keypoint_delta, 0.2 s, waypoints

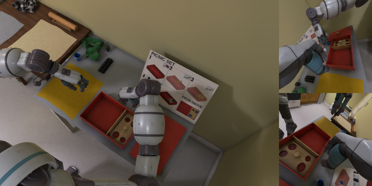R -40 1146 506, 7 100 -4, -89 8 45, 33, tips 22 31 153, 30 84 155, 6 85 154. L -314 1065 557, 9 100 0, -99 9 6, 20, tips 22 -37 153, 30 -78 154, 6 -78 155. Base. Camera 1287, 1 90 45, 100 -1 0

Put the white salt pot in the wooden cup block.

R523515545485503505498498509t500501500i500500500m500500500 L500500500496500500505499500t500500501i500500500m500500500 B500500500
